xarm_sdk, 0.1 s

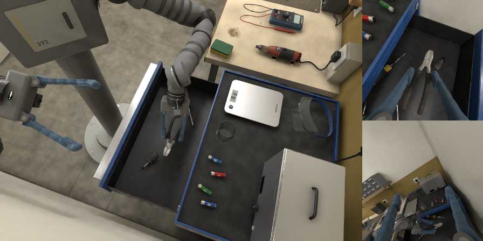R 518 33 1269, 61 78 -17, 68 -62 -39, 124. L 494 245 875, 44 -29 -85, -54 -84 1, 49. Camera 799 119 1707, -38 20 -90, 42 91 2
right.set_servo_cartesian([518.5, 33.4, 1268.7, -113.8, -64.6, -16.2])
right.set_gripper_position(850)
left.set_servo_cartesian([494.3, 244.7, 874.5, 179.6, -31.9, -32.4])
left.set_gripper_position(337)

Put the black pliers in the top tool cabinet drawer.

right.set_servo_cartesian([518.4, 33.5, 1268.8, -113.9, -64.6, -16.3])
left.set_servo_cartesian([489.6, 249.8, 847.4, 179.6, -31.9, -32.0])
left.set_gripper_position(269)
